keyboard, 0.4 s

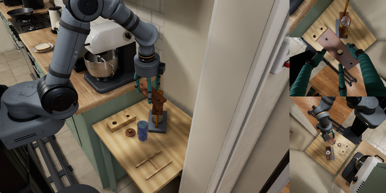R 10 561 729, 3 99 16, 80 -12 58, 81. Base. Camera 890, -1 62 78, 100 1 0

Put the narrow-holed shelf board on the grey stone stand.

> d17 r25 w50 k3 e16 j1 x8
